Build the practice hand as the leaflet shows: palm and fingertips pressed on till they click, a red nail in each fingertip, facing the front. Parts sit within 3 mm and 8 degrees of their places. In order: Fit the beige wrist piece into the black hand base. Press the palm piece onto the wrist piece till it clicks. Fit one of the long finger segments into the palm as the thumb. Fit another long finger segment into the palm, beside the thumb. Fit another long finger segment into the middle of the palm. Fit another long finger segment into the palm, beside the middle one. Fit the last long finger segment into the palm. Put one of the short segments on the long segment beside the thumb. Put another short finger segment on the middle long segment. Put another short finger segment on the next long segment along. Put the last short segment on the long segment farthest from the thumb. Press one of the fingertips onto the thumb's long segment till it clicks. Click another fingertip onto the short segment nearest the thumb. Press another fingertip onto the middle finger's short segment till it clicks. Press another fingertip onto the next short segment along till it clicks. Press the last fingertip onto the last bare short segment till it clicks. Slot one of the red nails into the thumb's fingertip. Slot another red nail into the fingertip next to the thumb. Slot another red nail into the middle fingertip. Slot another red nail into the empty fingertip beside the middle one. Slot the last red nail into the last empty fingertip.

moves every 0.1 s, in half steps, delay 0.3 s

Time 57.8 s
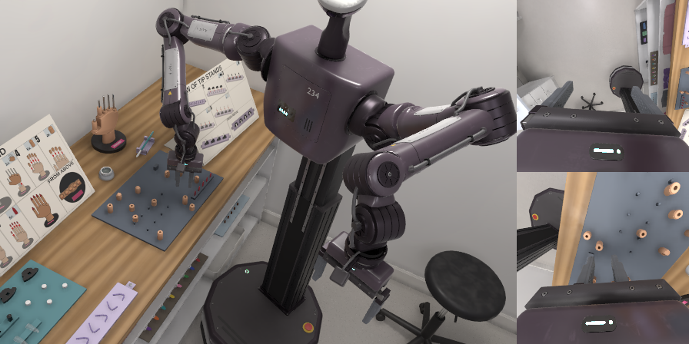C541 R485783541500600500400500499030e466671602 L570686378500600500429500570110e626608430

R502508502500498500500
hold
hold
hold
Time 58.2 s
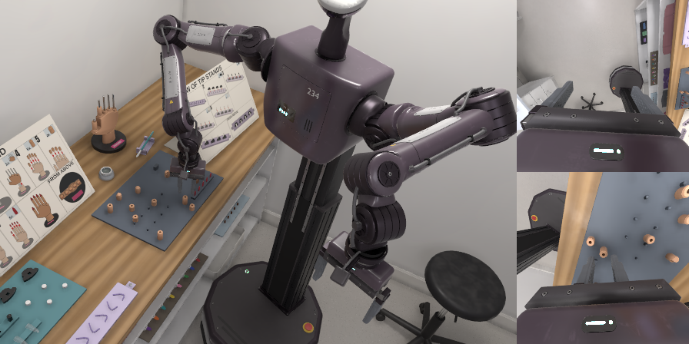C541 R486788539500600500400500499030e464675598 L570686378500600500429500570110e626608430

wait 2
R498500502
hold
R500500502
hold
